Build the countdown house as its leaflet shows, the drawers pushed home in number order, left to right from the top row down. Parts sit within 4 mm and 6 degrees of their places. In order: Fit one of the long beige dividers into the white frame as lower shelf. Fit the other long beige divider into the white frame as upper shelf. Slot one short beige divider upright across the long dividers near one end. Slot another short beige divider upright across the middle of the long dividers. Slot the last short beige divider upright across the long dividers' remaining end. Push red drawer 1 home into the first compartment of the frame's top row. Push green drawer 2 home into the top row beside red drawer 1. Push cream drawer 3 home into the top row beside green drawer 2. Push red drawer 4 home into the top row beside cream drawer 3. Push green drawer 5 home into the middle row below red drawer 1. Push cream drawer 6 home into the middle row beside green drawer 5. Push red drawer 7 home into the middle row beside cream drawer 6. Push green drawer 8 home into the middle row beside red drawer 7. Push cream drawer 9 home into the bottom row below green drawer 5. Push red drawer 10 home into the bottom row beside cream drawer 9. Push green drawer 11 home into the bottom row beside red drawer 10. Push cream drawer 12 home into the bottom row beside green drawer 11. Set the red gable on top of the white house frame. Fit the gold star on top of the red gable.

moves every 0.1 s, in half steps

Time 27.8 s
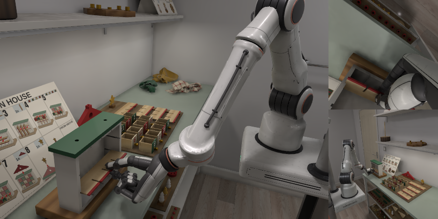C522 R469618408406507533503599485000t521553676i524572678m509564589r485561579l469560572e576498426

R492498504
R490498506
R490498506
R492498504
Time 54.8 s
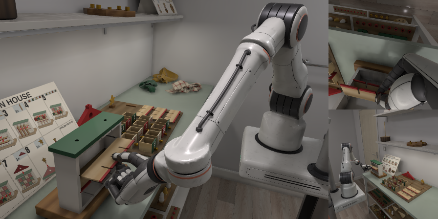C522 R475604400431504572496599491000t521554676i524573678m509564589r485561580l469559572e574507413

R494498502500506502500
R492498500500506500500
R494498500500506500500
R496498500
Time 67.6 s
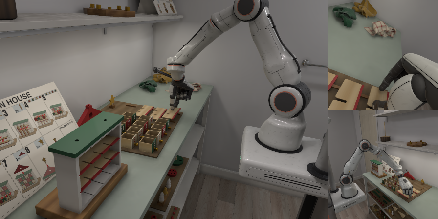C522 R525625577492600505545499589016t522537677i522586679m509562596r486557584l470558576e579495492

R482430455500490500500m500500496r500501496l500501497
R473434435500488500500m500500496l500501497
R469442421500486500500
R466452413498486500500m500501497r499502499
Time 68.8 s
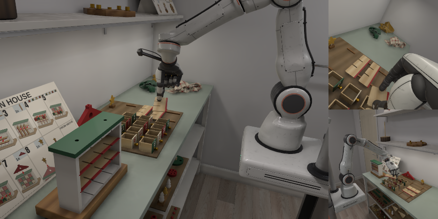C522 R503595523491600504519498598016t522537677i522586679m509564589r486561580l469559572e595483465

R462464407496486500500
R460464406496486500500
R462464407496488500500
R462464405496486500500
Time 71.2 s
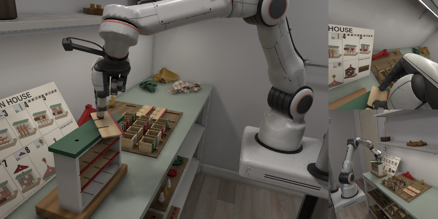C522 R457576428492600498471500596016t522537677i522586679m509564589r486561580l469559572e571496439

hold
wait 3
R504496502
R506496504
hold
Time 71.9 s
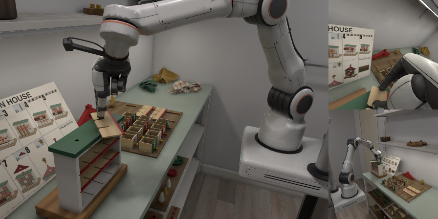C522 R457576428492600498471500596016t522537677i522586679m509564589r486561580l469559572e571496440

R502498502
hold
hold
R504500502
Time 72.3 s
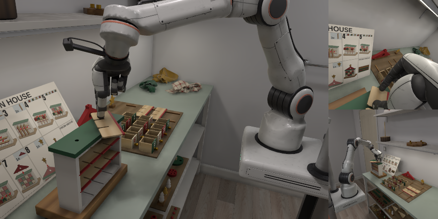C522 R457576428492600498471500596016t522537677i522586679m509564589r486561580l469559572e571496440

R504504502498500500500
R504506502
R502506502498498500500
R502504502
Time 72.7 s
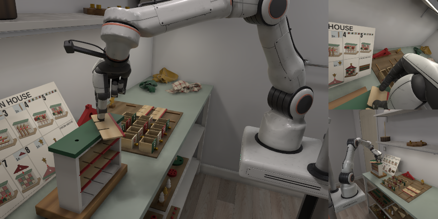C522 R457578428492600496470501595016t522537677i522586679m509564589r486561580l469559572e571495440

R504502502
R504500502
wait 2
Rt500512497i502490496m500500501r500500501l500500501
Rt499507498i500498498m500497505r500497504l501497503
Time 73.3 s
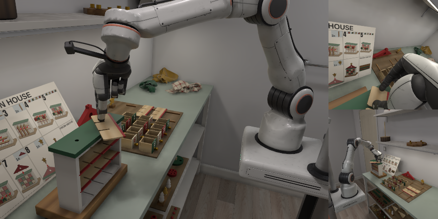C522 R457578428492600496470501595016t522537677i522586678m509563590r486561580l469559573e571495440

Rt499501499i499508499m500500508r500499507l501499506
Rt499498500i499510500m500499509r500498508l501498507
Ri499510500m500500506
Ri500506500m500500503r500500503
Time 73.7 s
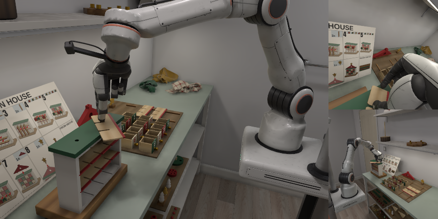C522 R457578428492600496470501595022t521536677i521597678m509562600r486558589l469556580e571495440

Ri500502500m500500503r500500503l500500502
Rm500500503r500500503l500500502
R502494502i500499500m500500503r500500503l500500502
R502488502m500500503r500499502l501500502
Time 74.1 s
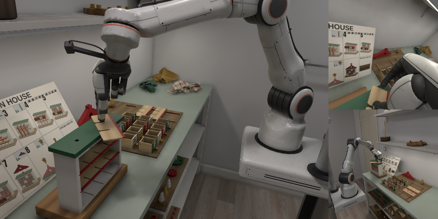C522 R457578428492600496470501595023t521535677i522598678m509562603r486558592l469556583e571495440

R504480502494502498500m500500503r500499502
R506474504482502497500l501499502
R512474510466502497500
R521478513446502496500
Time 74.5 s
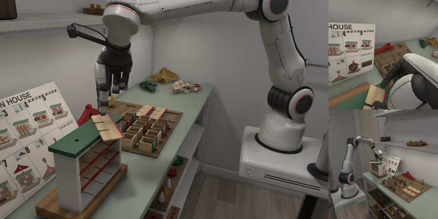C522 R459573428494597478472519594023t521535677i522598678m509562605r486557594l470555585e574493444

R527482513432504497500
R532486509430508499500
R538490506428512501500
R542496504432516505500
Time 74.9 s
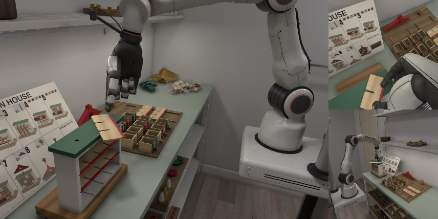C522 R465570426491573433478564573023t521535677i522597678m509562605r486557594l470555585e584487455

R544500504436520507500
R546504500440522506500
R544508500444528508500
R542512498450532508500
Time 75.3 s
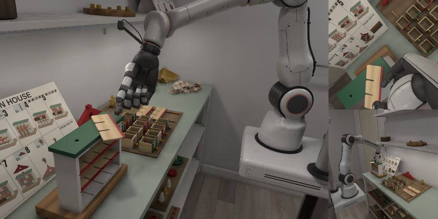C522 R473570425473538412484589543023t521535677i522597678m509562605r486557594l470555585e596482461

R542516494452536508500
R536522493460536508500
R528526493470536505500
R524528493472536503500
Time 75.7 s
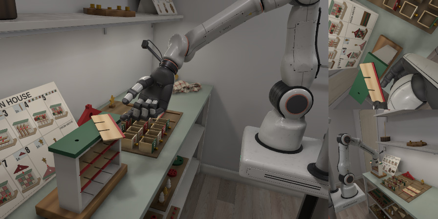C522 R477572423451514414486596523023t521535677i522597678m509562605r486557594l470555585e606480461

R522528491474536501500
R518528491478534501500
R514524491484530499500
R512524490490530494500
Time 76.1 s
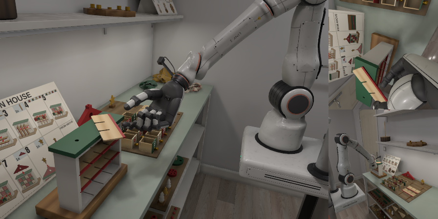C522 R479578422429499430490599509023t521535677i522597678m509562605r486557594l470555585e610480460

R508522488492528494500
R508522488492528494500
R508524488490528494500
R501520486492528492500
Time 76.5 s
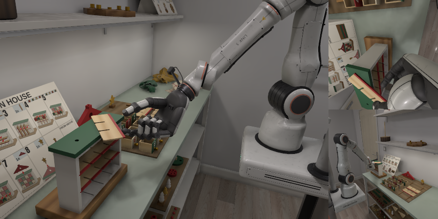C522 R479582420416497447495600503023t521535677i522598678m509562605r486557594l470555585e612480459

R495516482492528490500
R493508484494520492500
R496504490498508494500
R498502496
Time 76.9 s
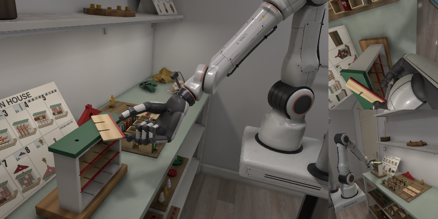C522 R477584417410500457500600500023t521535677i522597678m509562605r486557594l470555585e610480458

R500500500
hold
R500498502
hold
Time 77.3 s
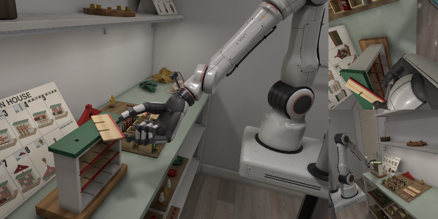C522 R477584417410500457500600500023t521535677i522597678m509562605r486557594l470555585e610480458

R498498500
R494498500
R488498498498500502500
R484496497
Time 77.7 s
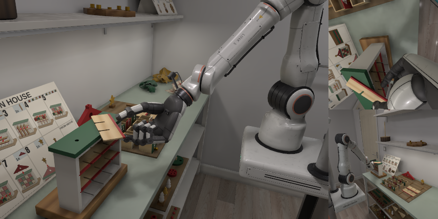C522 R475584416410499457500600500023t521535677i522597678m509562605r486557594l470555585e608480458

R484496497
R488496498
R494498500
R498498502
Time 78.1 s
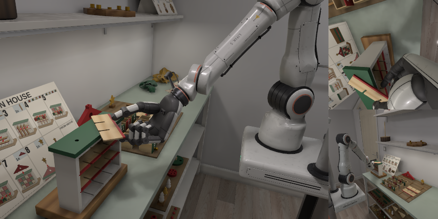C522 R472584416410499457499600499023t521535677i522597678m509562605r486557594l470555585e606480457

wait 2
Rt500501500
Rt500506500i499496500
hold
Rt500505500i500495500
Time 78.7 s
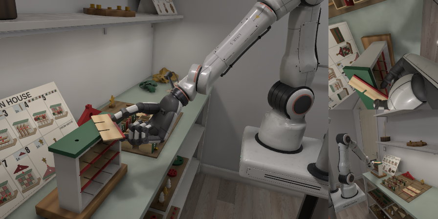C522 R472584416410499457499600499016t521540677i521595678m509562605r486557594l470555585e606480457

Rt500505500i500495500
Rt500504500i501495500
Rt500504500i500495500
Rt500505500i501495500
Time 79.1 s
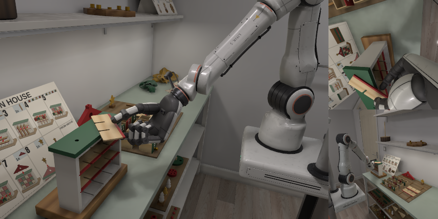C522 R472584416410499457499600499008t522545677i522589678m509562605r486557594l470555585e606480457

Rt500505500i500495500
Rt500505500i501495500
Rt499505500i500495500
R502498500498498500500t499505500i500495500
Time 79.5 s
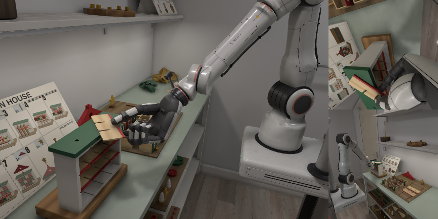C522 R472584416410499456499600499000t521551677i523583678m509562605r486557594l470555585e606480457

Rt500505500i500495500
R502498502500500500500t500505500i500494500
Rt500505500i501494500
Rt500503500
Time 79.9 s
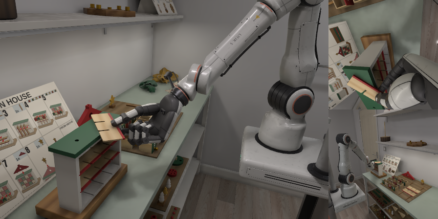C522 R472584416410499456500600499000t521555677i523578679m509562605r486557594l470555585e606480457

Rt501507497i501493497m500500499r500500499l500500499
Rt501514494i502487494m500500495r500500496l501500496
Rt502518493i503483493
R502496502m500500495r500500496l501501496
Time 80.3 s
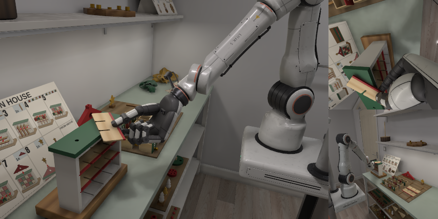C522 R472584416410499456500600499000t521557676i523577678m509562601r486557590l470555581e606480457

R504494502m500500495r500500496l501501496
R508490498r500500496
R514482491500498502500m500500496r500501496l500501497
R523476477500496502500m500500496r500501496l500501497
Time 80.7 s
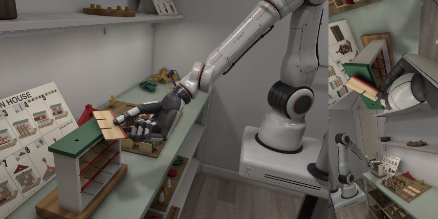C522 R474581414411499455499600499000t521557676i523576678m509562596r486558585l470557577e608480457

R530474459498492502500
R536478441498486504500m500500496r499501496l500501497
R537484428498484504500
R535494425486488499500m500501497r499501497l500501498
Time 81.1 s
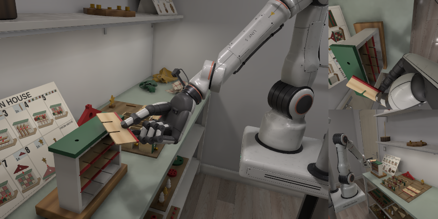C522 R482577399415496448497600497000t521557676i523576678m509562591r486558581l469558574e614480458

R529502431468496493500
R524516441453502488500m500502498r500502498l500501499
R518528449445508484500
R512540455443512480500
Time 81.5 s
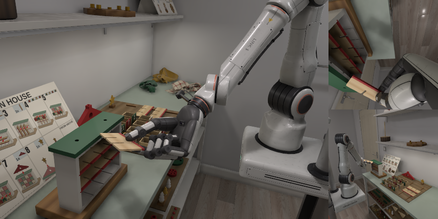C522 R486579388412488453505594467000t521557676i523576678m509564589r486560580l469559572e608480455

R507546464445512480500
R501548474443514480500
R495546484445518482500
R492546492445522482500
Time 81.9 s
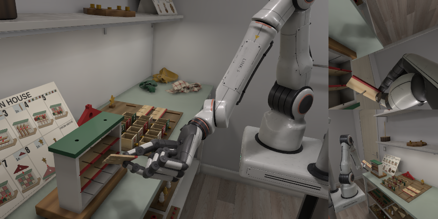C522 R485590383405486471511571430000t521557676i523576678m509564589r486560579l469559572e593484447

R492544498445522484500
R490546504445524486500
R488544508446526490500
R484542509446528492500
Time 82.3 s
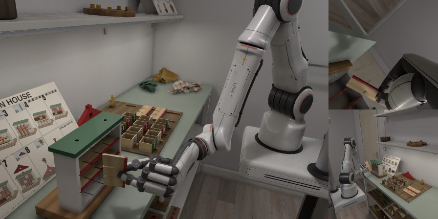C522 R482601384400491498499532405000t521557676i523576678m509564589r486560579l469559572e578493436

R480538509448528496500
R478534511450528500500
R478526511454524504500
R482518509468518505500
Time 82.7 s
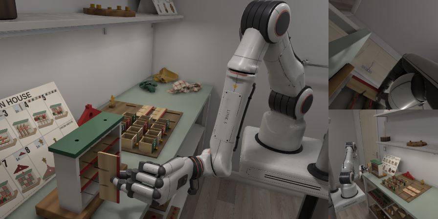C522 R477608387402495519481496402000t521557676i523576678m509564589r486560579l469559572e567505423

R488508508486510505500
R494500504
R498498504
hold
hold
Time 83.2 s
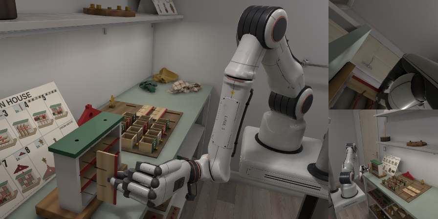C522 R476608388403494522478493403000t521557676i523576678m509564589r486560579l469559572e565509421

hold
R500498502498500500500
R498498504498502502500
R494498504500504502500
R494498504500504502500
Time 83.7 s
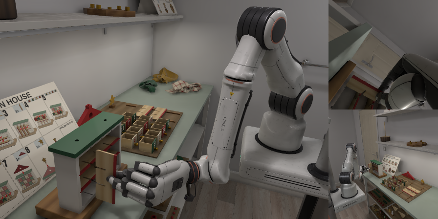C522 R475608389403493524476492403000t521557676i523576678m509564589r486560579l469559572e565509420

R496498504
R498498504500502502500
hold
R500498502
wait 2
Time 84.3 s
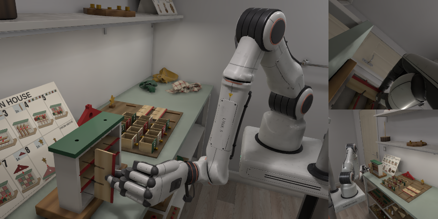C522 R474608389404492525475492403000t521557676i523576678m509564589r486560579l469559572e564510420

hold
R500498502
R496498504t503516495r499501500
R494496504
R496496504
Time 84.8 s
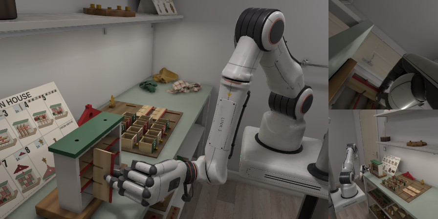C522 R473608390404492525475492403000t522557676i523576678m509564589r485561580l469559572e564510420

R494498504
R492498504
R494498504
R496498504
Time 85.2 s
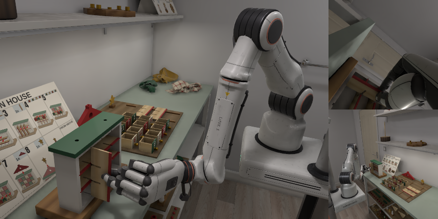C522 R471608390404492525475492403000t522557676i523576678m509564589r485561580l469559572e563510421

R498500502
R498502502
R498498504498500498500
R496496504496500494500
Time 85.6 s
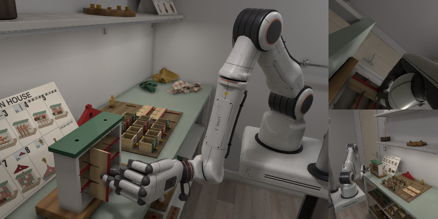C522 R470608391404493525475491404000t522557676i523577678m509564589r485561580l469559572e562510421

R494494504496500492500
R496494504498500492500
R496496504
R494496504
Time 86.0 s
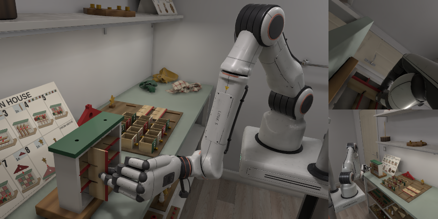C522 R469607391403498526475491404000t522557676i523577678m509564589r485561580l469559572e564508423

R492498504
R492496504
R492498504
R492498506
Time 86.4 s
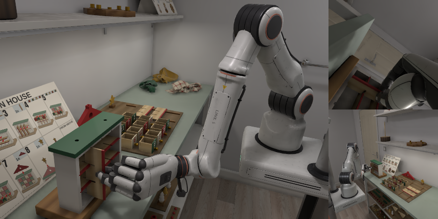C522 R467607392403498526475491404000t522557676i523577678m509564589r485561580l469559572e563508424

R492498506
R492498504
R490498504
R490498504
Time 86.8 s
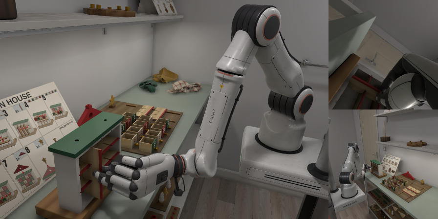C522 R465607392403498526475491404000t522557676i523577678m509564589r485561580l469559572e562508425

R490498506
R492498506
R492498504
R492498504
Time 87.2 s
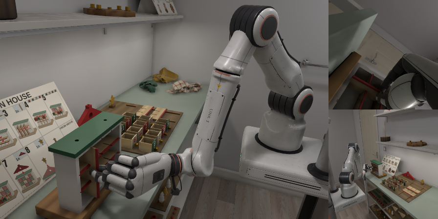C522 R462607393403498526475491404000t522557676i523577678m509564589r485561580l469559572e561509426

R490498504
R490498506
R490498506
R492498506
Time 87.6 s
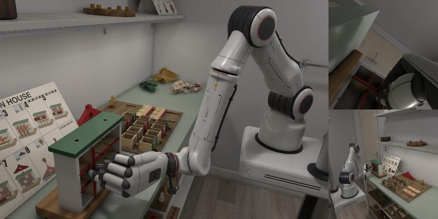C522 R460607394403498526475491404000t522557676i523577678m509564589r485561580l469559572e560509427

R492498504
R492498504
R492498504
R492498504
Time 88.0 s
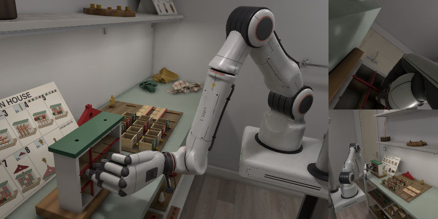C522 R458607395403498526475491404000t522557676i523577678m509564589r485561580l469559572e560509428

R496498504
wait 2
Rt503512496i502488496
Rt501504499i501496499
Rt500499500i500501500
Rt500498500i500501500
